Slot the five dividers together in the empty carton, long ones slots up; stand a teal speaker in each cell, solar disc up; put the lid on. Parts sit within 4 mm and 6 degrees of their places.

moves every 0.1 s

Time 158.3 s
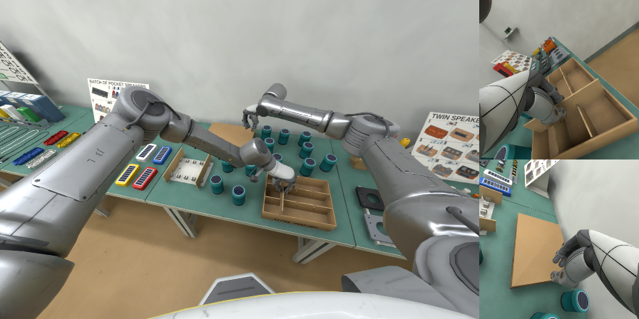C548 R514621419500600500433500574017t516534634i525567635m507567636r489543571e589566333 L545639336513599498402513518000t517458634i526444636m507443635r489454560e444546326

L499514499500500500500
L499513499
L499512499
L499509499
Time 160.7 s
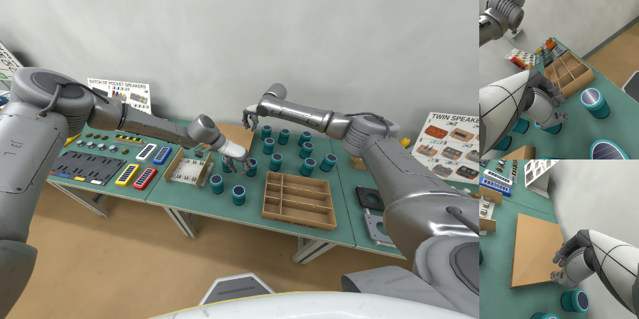C548 R514621419500600500433500574017t516534634i525567635m507567636r489543571e589566333 L497627353512599499403512519017t516466634i526433636m507433636r489457571e407535320

R499498498 L449500517500500502500
R498496497 L449500516
R496494496500499500500 L449499517500501501500
R487495488501496500500 L449499517500501501500
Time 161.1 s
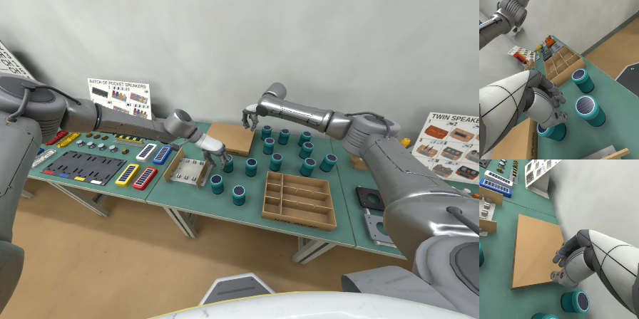C548 R513620418500600500432500574017t516534634i525567635m507567636r489543571e589566333 L474627361510599499403510520017t516466634i526433636m507433636r489457572e397535315

R476496479501492500500e495499502 L449500517
R467498472501489501500e492500503 L449500517
R460498467501488502500 L449500517500500501500
R458499464500487501500 L450500516
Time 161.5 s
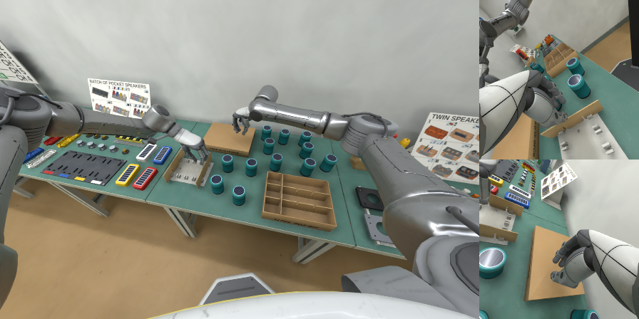C548 R500620407498600502422498563017t516534634i525567635m507567636r489543571e588566333 L452628369510599499403510520017t516466634i526433636m507433636r489457572e390538311

R458499464500487501500 L452501516500501502500
R458499464501487502500 L452503516
R459500465501487502500 L454505516
R459502465500487502500 L457509515
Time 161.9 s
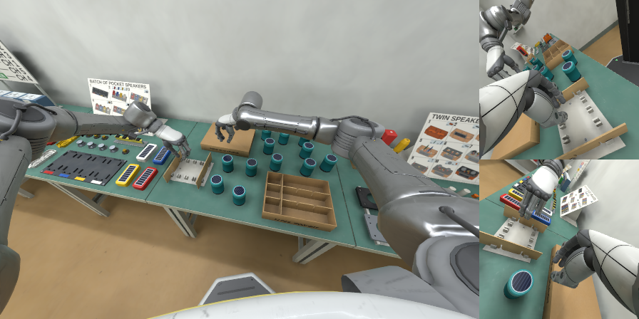C548 R481620392496600503411495546017t516534634i525567635m507567636r489543571e582569335 L430629377509600498403509521017t516466634i526433636m507433636r489457572e389544310

R460505466500487502500 L462513513
R462510468500488502500e476507503 L475514508
R464515470500488502500 L489513504
R471522474500490501500 L498508500
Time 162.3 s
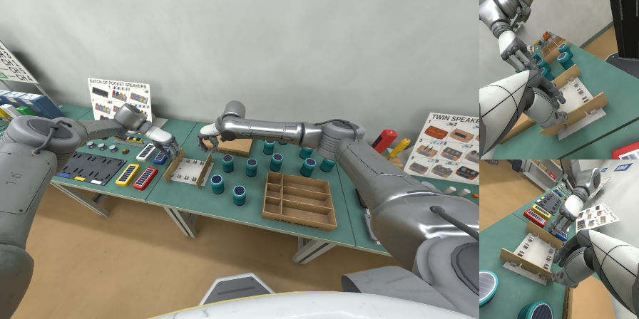C548 R464624378494600502404493529017t516534634i525567635m507567636r489543571e573573336 L418635381509600498403509521017t516466634i526433636m507433636r489457572e393556312

R478528479500493501500
R487525487500496501500
R496519494500498501500 L502498498500500501500
R501510498
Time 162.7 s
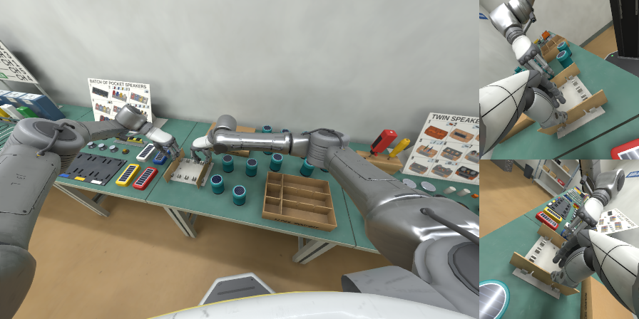C548 R457635373493600502403493521017t516534634i525567635m507567636r489543571e567579334 L418636382508600498403508521017t516466634i526433636m507433636r489457572e394556312

hold
hold
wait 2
L502499498
R503499500 L503499497
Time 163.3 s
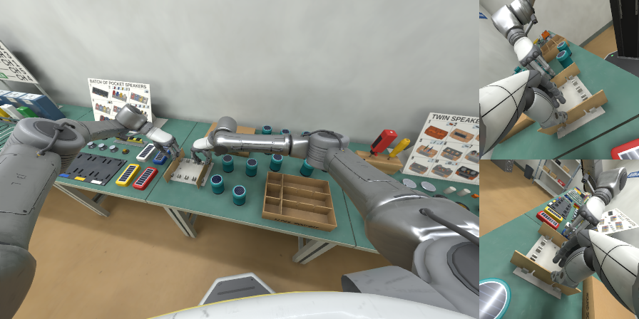C548 R457636373493600502403492521017t516534634i525567635m507567636r489543571e567580334 L418636382508600498403508521017t516466634i526433636m507433636r489457572e394556312

hold
L502498497
hold
L501498498
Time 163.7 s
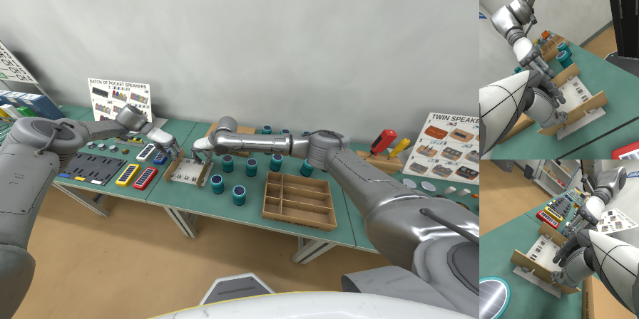C548 R458636373492600502403492521017t516534634i525567635m507567636r489543571e567580334 L419636381508600498403508521017t516466634i526433636m507433636r489457572e393555312

hold
R501503498
R500509496
R500516497
R500521498t500501500m500498499
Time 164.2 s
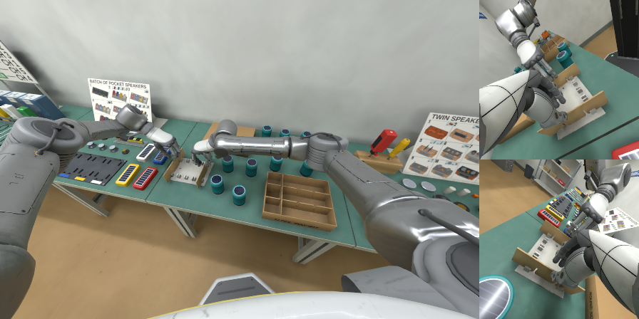C548 R457640372493600502403492521017t516534634i525567635m507567636r489543571e567582333 L419636381508600498403508521017t516466634i526433636m507433636r489457572e393555312

R501519498t501504500i500496500m500494499
R501514499m500494500
R501508499t501504500i500496500
Rt501504500i500495500m500495500
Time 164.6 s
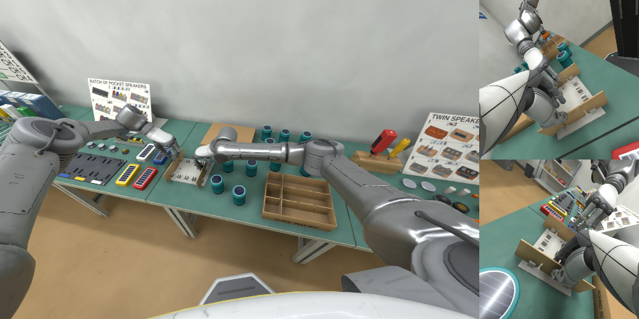C548 R457647372493600501403492521009t516538634i525563635m507562636r489543571e565586331 L419636381508600498403508521017t516466634i526433636m507433636r489457572e393555312

Rm500495500
Rt501504500i500495500m500494500
Rt501504500i500495500
R501498499t500501500i500498500m500498499
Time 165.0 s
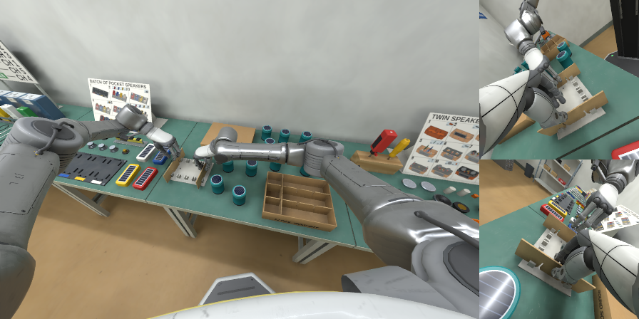C548 R457647372492600502403492521001t517541635i526558636m507557636r489543571e565586331 L419636381508600498403508521017t516466634i526433636m507433636r489457572e393555312

R501493499t501507497i499498498m499496497r500500499
R501485499t501514495i498496498m499493496r500500497
R501471498t502517493i498494497m499492495
R503460498t501515494r500500497
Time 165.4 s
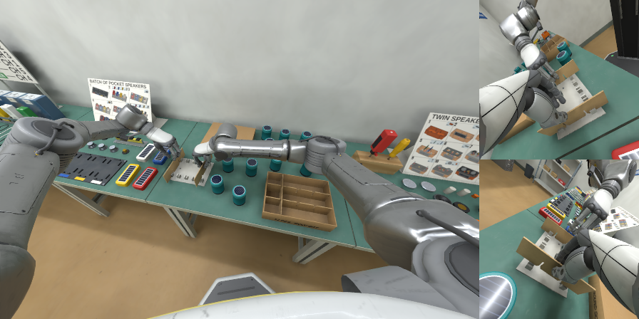C548 R457640372492600502403492521000t517543634i525558635m507556635r489543569e567583333 L419636381508600498403508521017t516466634i526433636m507433636r489457572e393555312

R513459495t501515494i499492497m499492496r500500497e516476508
R526463490t501515495r500500497
R540473485t501515495r500500497
R549482482t501515494r500501497
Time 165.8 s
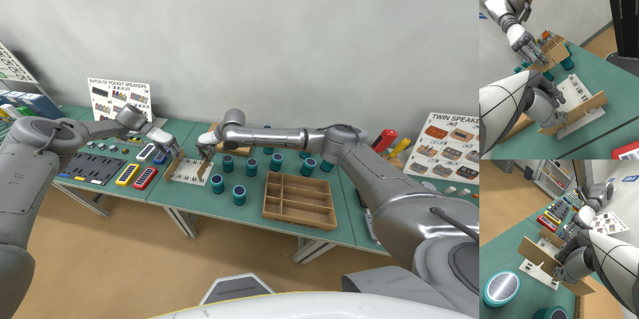C548 R467625369492600503403492522000t517542634i525557635m506556635r489543566e580574334 L419636381508600498403508521017t516466634i526433636m507433636r489457572e393555312

R553490481t501515494i498493497r500501497
R553495481t501515494r500501497
R553497481t500515494r500501497
R554499481t500515494
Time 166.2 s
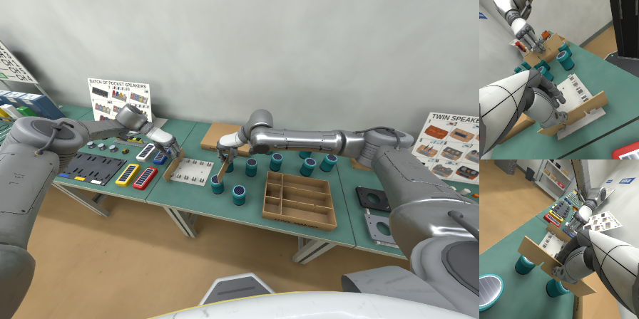C548 R490622361492600503403492522000t517543634i525558635m506556635r489545562e602571326 L419636381508600498403508521017t516466634i526433636m507433636r489457572e393555312

R554501481t500515494r500501499
R554501480t500515495r500501499
R554500480t500515495
R554500480t500515495
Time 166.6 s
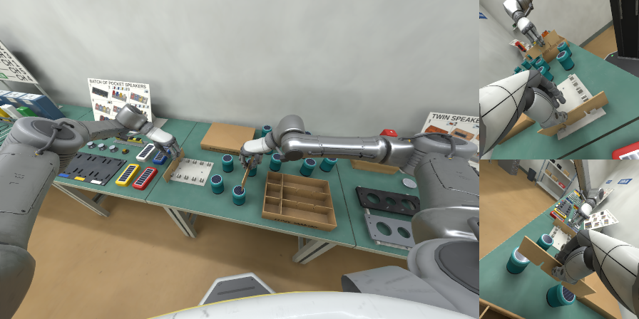C548 R513622353492600503403492521000t517542634i525558635m506556635r489546560e622566313 L419636381508600498403508521017t516466634i526433636m507433636r489457572e393555312

R553500481t500515494e537473467
R553501481t500515494e535468465
R554501481t499515494e531469463
R553500481t499515494e527470462
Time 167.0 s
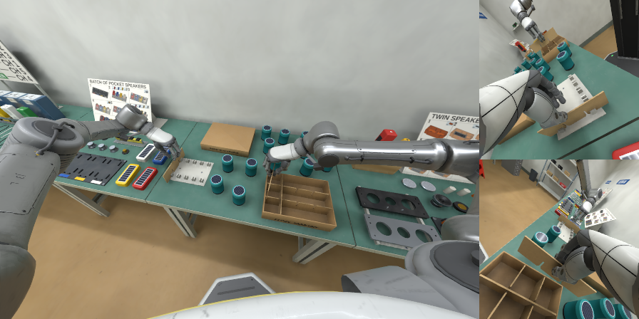C548 R536622345492600503403492521000t517543634i525558635m506556635r489546560e638553296 L419636381508600498403508521017t516466634i526433636m507433636r489457572e393556312

R552500481t499515495e522467463 Le505505503
R552502481t499515495
R552504481t499515495
R550505482t499515494
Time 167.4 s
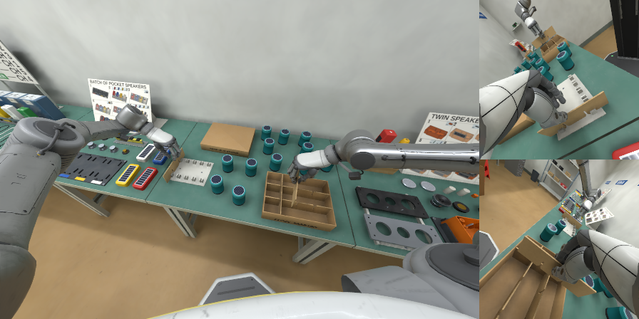C548 R558623337492600502403492521000t517543634i525558635m506556635r489546560e647538279 L419636381508600498403508521017t516466634i526433636m507433636r489457572e393556313

R547509483t499515494
R543513484t499515494
R531514489t498515494
R517514494t498515494
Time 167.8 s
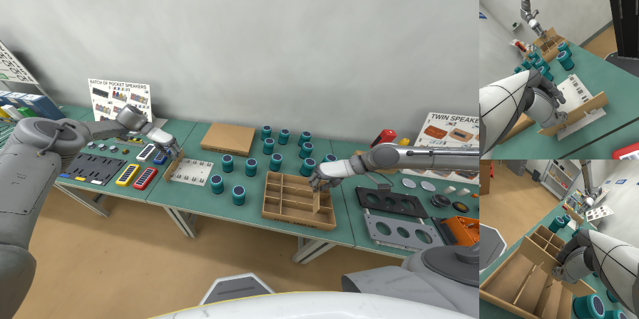C548 R576628331492600502403491521000t517543634i525558635m506556635r489546560e649530270 L418636382508600498403508521017t516466634i526433636m507433636r489457572e393556313

R507510497t498515495m500493497
Rt498515495
Rt498515494
R500499499t498515494
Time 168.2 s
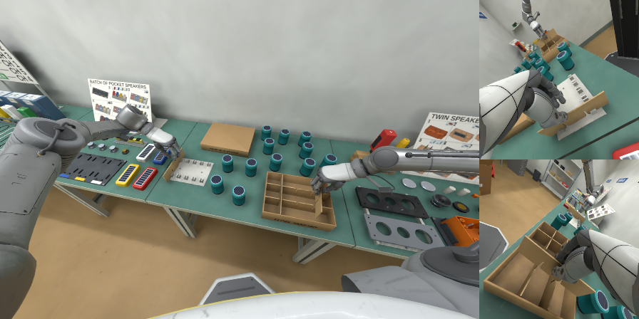C548 R578631330492600502403492521000t517543634i525558635m507556635r489546560e649531269 L419636382508600498403508521017t516466634i526433636m507433636r489457572e393556313

R500499499t498515494
R499499499500499500500t498515494 L500504498
R499499499501497500500t498515494 L500510498
R499499498501496500500t498515494 L500517497
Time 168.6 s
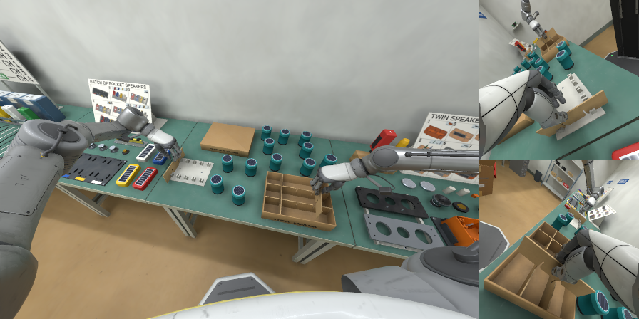C548 R578631330492600502402492519000t517543634i525558635m507556635r489546560e649531270 L419638381508600498403508521017t516466634i526433636m507433636r489457572e394558313

R498498497501494500500t498515494 L500521498t500499500i500502500m500501500
R498498498501494500500t497515494 L500520498t501496500i500506500m500505500
R498499499501496500500t497515494 L500514498i500506500
R499500498502498499500t497515495i499494498 L500507498t501496500i500507499m500506499
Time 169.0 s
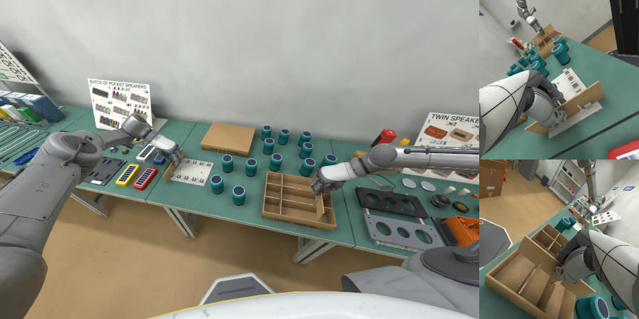C548 R577631330492600503401492512000t517543634i525558635m507556635r489546560e649532270 L419647381508600498403508521010t516463634i526437636m507436636r489457572e398567313

R499500498504500499500t497515495 Lt501496500i500507499m500506499
R499502498505500499500t497515494 Li500506500m500505500
R499504498t497515494 Lt501496500m500504500
R499503497502500500500t497515494m499492496 Lt500499500i499501500m500499500
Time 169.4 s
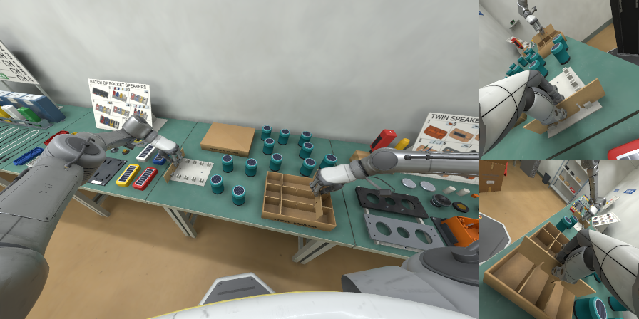C548 R577632330493599508401492511000t517543634i525558635m507556635r489546560e649532270 L419647382508600498403508521001t517460635i526443636m507442635r489457572e398568313

R499502497t497514494 Lt501493498i498504498m500502499r500500498
R499501496t497514494 L499494497t501486495i498506497m500505497r500500497
R499501496t497515494 L500486497t502483493i498508496m500507496r500500497
R499503497t497515494 L502471497t501485494r500500497
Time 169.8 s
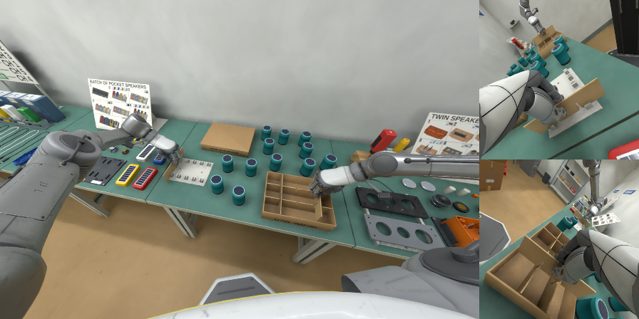C548 R577633328493599509401492511000t517542633i525558635m507556635r489546560e650532269 L419645381508600498403508521000t517458634i526443635m507443634r489457569e396564313

R499506498t497515494 L505459495t501485494i498510496m499507497r500500497e485459499
R500508499498500500500t497515494 L517457492t501485495r500500497e487453498
R501507501496500500500t497515494 L531462487t501485495i498509497r500500497
R500508502496500501500t497515495 L542472484t501485495r500499497
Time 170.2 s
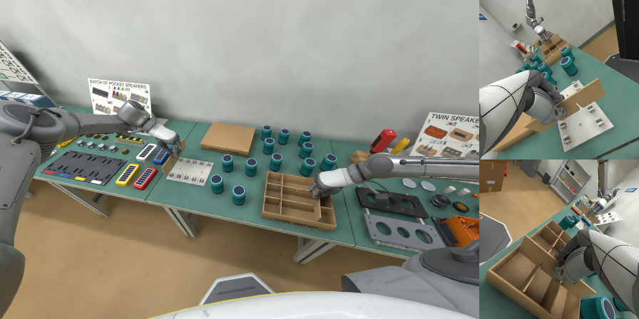C548 R577636329493600506401492511000t517542633i525558635m507556635r489546560e650535271 L426628379507600499403507521000t517458634i526444635m507443634r489457565e389544312

R500511501497500501500t497515495 L547481483t501484494r500499497
R499514500t496515494 L549489482t501484494r500499497
R500514499t496515494 L550493481t501484494r500499498
R499513499t496515494e498508508 L551496481t501484494r500499498
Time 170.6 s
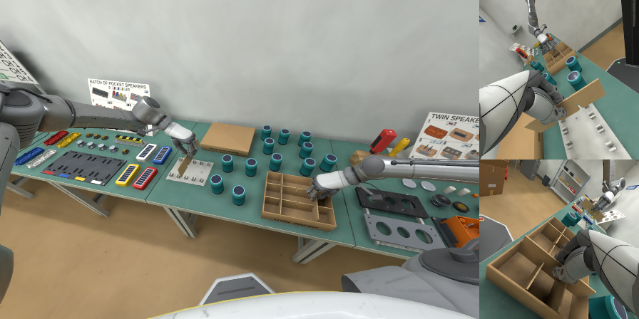C548 R577642329492600503401491511000t517542634i525558635m507556635r489546560e649540273 L448622371507600498403507521000t517458634i526444635m507443635r489455562e390534311

R500512499t496515494e498508507 L551498481t501484494r500499499
R499509499t496515494 L550499481t501484494r500498499
R499507498t497513496i499495498m499494497 L550499481t501484494
R500504499t498505498i500498499m499497499 L551499482t501484494
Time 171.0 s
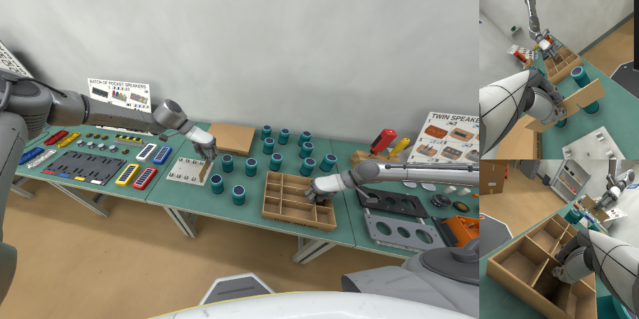C548 R577647329492600503401491511000t517542634i525558635m507556635r489546560e649543275 L470622364507600498403507521000t517458634i526444635m507443635r489453560e396531315

Rt500499500i500501500m500501500 L551500481t501484494
R499500499 L550499482t501484494
Ri500501500 L550499482t501484494e530496512
R500494499t500499500i500501500m500501500 L550499482t501484494e530498511
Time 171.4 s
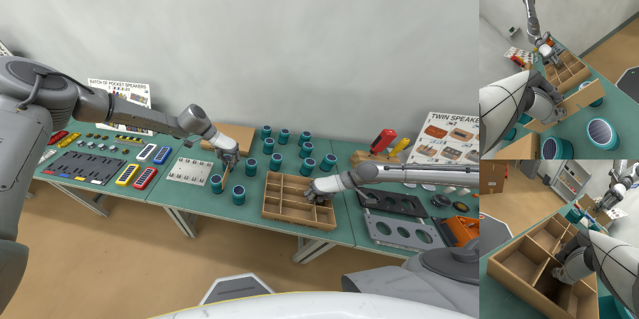C548 R577648329492600503401492511001t517541634i525559635m507557635r489546560e649543275 L493622356507600498403508521000t517458634i526444635m507443635r489453560e407530320

R500485499 L550499481t501484494e531499510
R500470499t499496500i500504500m500504500 L550499481t500484494e534502510
R500457499500501500500t499492500i500508500m500511499r500498505 L550498481t500484494
R506453499499506499500t498489500i500511500m500513500r500497507 L550499481t500484494
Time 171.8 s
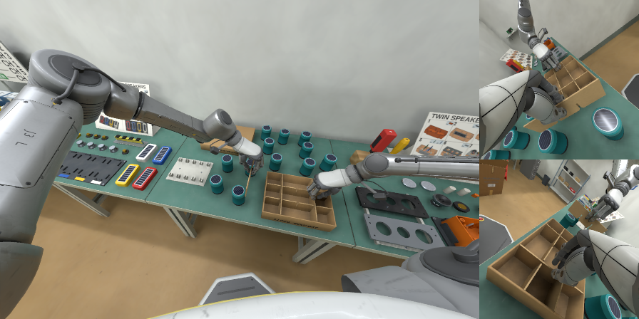C548 R577636329492600504401492512009t516537634i525563635m507562635r489546561e649535271 L515622348507600498403508521000t517458634i526444635m507443635r489453560e422529324

R514455500499511499500t498488500i500512500m500513500r500498509 L549499481t500484494
R521464501499515499500t498488500i500511500m499511500 L550499482t500484494
R524476500499517499500t498488500i500511500m499511500r500500504 L549500482t500484494
R526487501498518498500t498488500i500511500m500511500 L548502482t500484494
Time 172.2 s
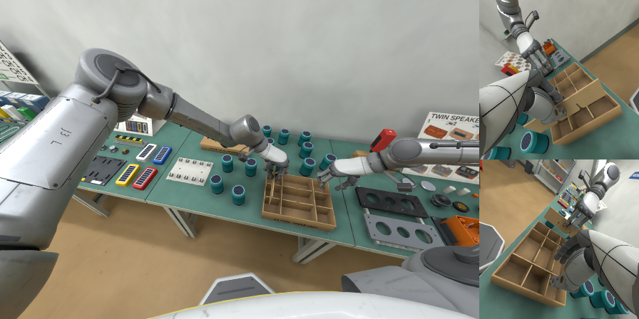C548 R586621330495600504406494533039t514522634i525578635m507578635r489543570e648519262 L537623341507600498403507521000t517458634i526444635m507443635r489453560e440529326

R526494501498519498500t498489500i500511500m500511500 L546503483t500484494
R526497502499519498500t498489500i500511500m500511500r500500501 L543507485t500484494
R526499501499518498500t499493500m500508500 L540511486t500484494
R526501500499518498500t500497500 L528513489t500484494
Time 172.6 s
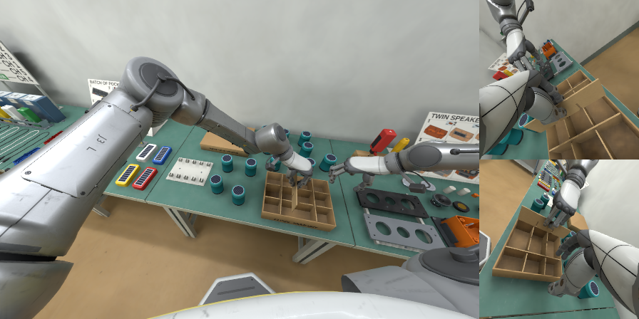C548 R598619331498600502419498558066t512509634i525591635m507591635r489543571e646512256 L557626334507600498403508521000t517458634i526444635m507444635r489453560e457533325

R524502501499517498500 L514513494t500484494
R517503501499513499500 L504508498501499499500t500484494m499506497
R510503500500508499500 L500502499t500484494
R505502499500504499500 Lt500484494
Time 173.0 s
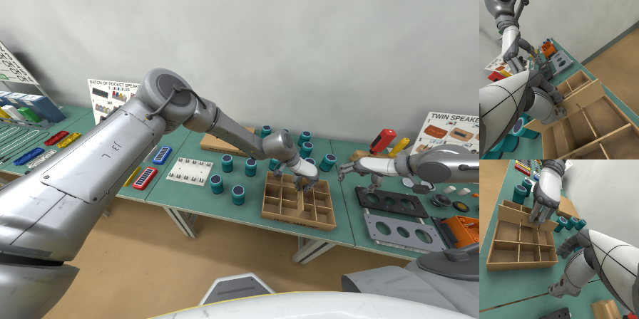C548 R606621331500600500432500573067t512509634i525592635m507593635r489543571e645509255 L561630333508600498402508521000t517458634i526444635m506443635r489453560e461536324

Lt500484494m500506497
Lt500484494
R499499499501500500500 Lt500484494
Lt500484494
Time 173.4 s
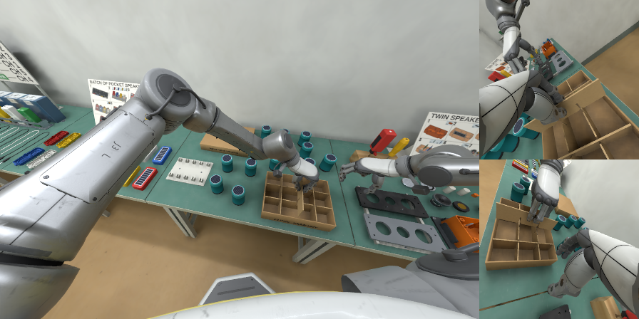C548 R607621331500600500433500574067t512509634i525592635m507593635r489543571e645509255 L561630333508600499402508521000t517458634i526444635m507443635r489453560e461536324

Lt500484494
Lt500484494
Lt500484494
Lt499484494
L497500499t499485494
Lt499485494
Lt499485494
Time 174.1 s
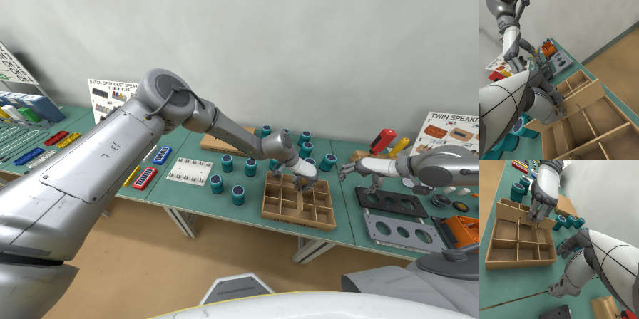C548 R607621331500600500433500574067t512509634i525592635m507593635r489543571e645509254 L560630333508600499402508521000t517458634i526444635m507443635r489453560e460537324

Lt499484494
Lt499484494
Lt499484494
L500500500502499498500t499485494
L500501501504498496500t499485494
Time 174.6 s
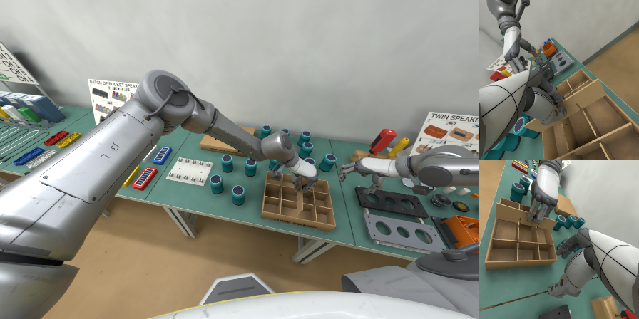C548 R607621331500600500433500574067t512509634i525592635m507593635r489543571e645509255 L560631333510600501402510520000t517458634i526444635m507443634r489453560e459537325

L499503500504498496500t499485494
L499505498503499498500t499485495
L499504497502500499500t499485495
L499501496t499485495
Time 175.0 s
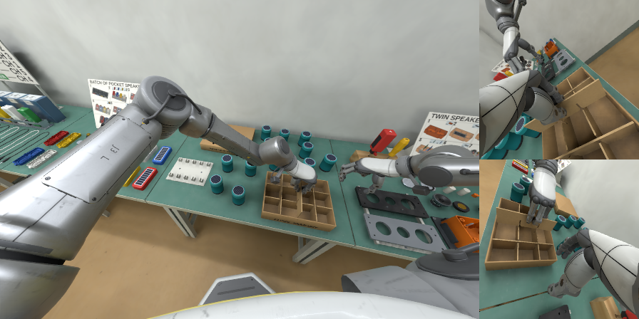C548 R607621331500600500433500574067t512509634i525592635m507593635r489543571e645509254 L561633333513599504403512519000t517458634i526445635m507444634r489453560e457540325

L499500497t499484494
L499501497t499484494
L498504497t499484494
L498507497t499484494
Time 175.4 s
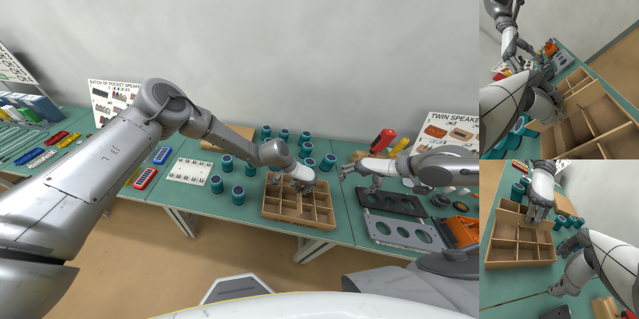C548 R607621331500600500433500574067t512509634i525592635m507593635r489543571e645509254 L560634332513599504403512519000t517458634i526445635m507444635r489453560e457541325

L499508499498500500500t499484494
L500507501496500501500t499484494
L500508501496500501500t499484494
L500512500t499485494
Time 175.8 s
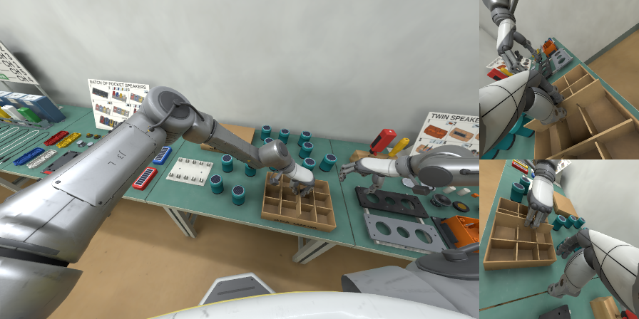C548 R607621331500600500433500574067t512509634i525592635m507593635r489543571e645509254 L560638333512599499402512519000t517458634i526445635m507443634r489453560e458545325

L499514500499500500500t499485494
L499514500t499485494
L499513499t499485495
L499512499t498485495
